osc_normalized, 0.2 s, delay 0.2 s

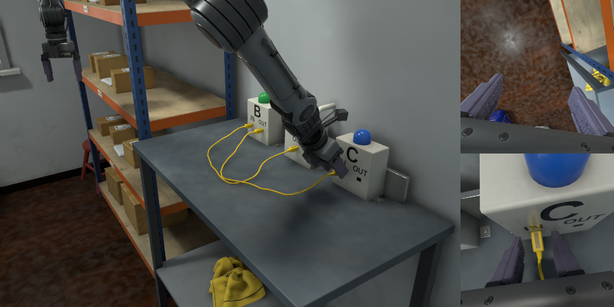R 500 -513 862, 59 -17 -79, -28 -96 0, 40. L 269 431 1012, 0 0 -100, 65 -76 0, 94. Base. Camera -359 -939 1337, 67 62 -42, 67 -74 -3

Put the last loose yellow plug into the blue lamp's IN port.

[-0.147, 0.045, 0.129, 0.000, 0.000, 0.000, 0.15, 0.000, 0.000, 0.000, 0.000, 0.000, 0.000, -1.00, 0.000, 0.000, 0.000]
